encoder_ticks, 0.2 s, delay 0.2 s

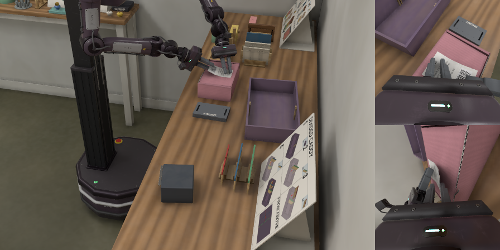R joints -10 2 -34 90 18 -16 -82, 515 2 966, 86 24 -46, -47 1 -88, 14. L joints 68 23 -115 64 -9 10 -107, 599 -1 953, 32 -64 -70, -89 -45 -1, 13. Torso joints 943. Base. Camera 808 -1807 1984, -17 78 -60, 98 22 0
1936,2076,1662,3067,2257,1861,1110,14,2825,2305,745,2777,1948,2158,828,13,943,0,0,2048

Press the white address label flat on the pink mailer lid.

1861,2111,1657,3163,2275,1850,1080,14,2822,2301,743,2769,1944,2160,830,13,944,0,0,2048
